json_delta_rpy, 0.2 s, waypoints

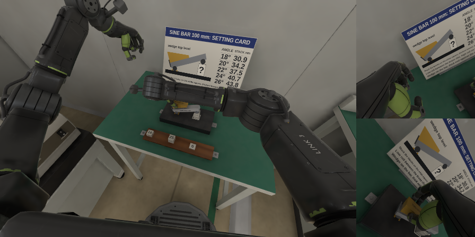R 543 55 891, 9 -25 -96, 97 -18 14, 18, tips 16 29 124, 25 62 126, 6 62 125, -10 43 56, -22 42 51. L 632 220 1047, -7 -24 -97, -97 24 1, 22, tips 16 -21 107, 17 -73 107, 6 -43 74, -10 -40 66, -22 -39 60. Base. Camera 100 9 1333, 62 6 -78, 9 -100 0

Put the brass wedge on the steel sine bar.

{"right": {"position": {"x": -1.0, "y": 0.6, "z": -3.8}, "rotation": {"roll": 0.1, "pitch": 0.4, "yaw": -0.3}, "grip": 0.04, "thumb": {"thumb_x": 4.1, "thumb_y": 30.9, "thumb_z": -13.0}, "index": {"index_x": -2.8, "index_y": -15.7, "index_z": -5.3}, "middle": {"middle_x": -0.6, "middle_y": -15.1, "middle_z": -7.0}, "ring": {"ring_x": -0.2, "ring_y": 0.3, "ring_z": 0.0}, "little": {"little_x": 0.4, "little_y": 0.0, "little_z": -0.1}}, "left": {"position": {"x": -0.3, "y": -0.1, "z": 0.2}, "rotation": {"roll": 0.1, "pitch": 0.0, "yaw": 0.0}, "thumb": {"thumb_x": 0.1, "thumb_y": 0.6, "thumb_z": -0.3}, "index": {"index_x": 0.0, "index_y": -0.2, "index_z": -0.2}, "middle": {"middle_x": 0.0, "middle_y": 0.0, "middle_z": 0.1}, "ring": {"ring_x": -0.1, "ring_y": -0.3, "ring_z": -0.7}, "little": {"little_x": 0.2, "little_y": 0.1, "little_z": 0.0}}, "base": {"forward": 0.0, "left": 0.1, "turn_left": 0.0}}
